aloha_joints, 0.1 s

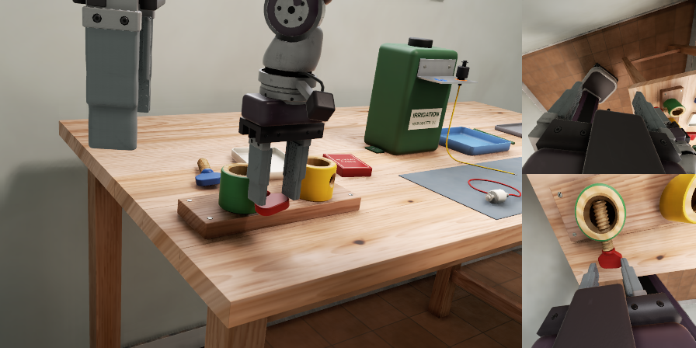R joints -11 43 38 81 0 19 46, 444 -111 930, 0 0 -100, -58 -82 0, 42. L joints -2 31 18 96 0 36 31, 470 177 1080, 0 0 -100, 48 -88 0, 94. Torso joints 866. Camera 248 486 1172, 32 -89 -33, -92 -37 10
[-0.034, 0.534, 0.318, 1.671, -0.007, 0.621, 0.540, 1.00, -0.198, 0.743, 0.657, 1.412, 0.002, 0.328, 0.809, 0.45, 0.866]

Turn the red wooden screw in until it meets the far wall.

[-0.033, 0.535, 0.317, 1.669, -0.006, 0.622, 0.538, 1.00, -0.205, 0.830, 0.655, 1.347, 0.008, 0.305, 0.811, 0.45, 0.866]
